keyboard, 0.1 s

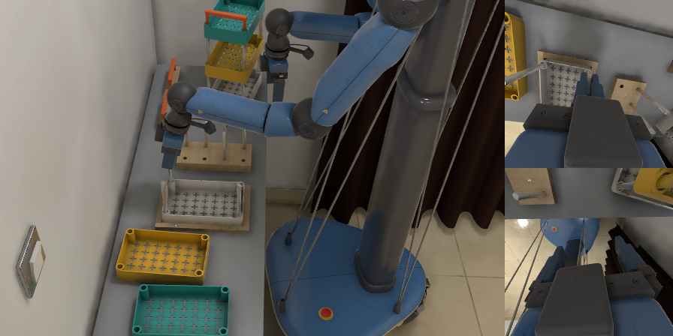R 96 1102 1454, 0 100 0, -14 0 99, 94. L -189 1149 1194, -22 98 0, 2 0 100, 9. Base. Camera 1264, 2 70 72, 100 -3 0

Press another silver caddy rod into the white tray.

L> f3 x9
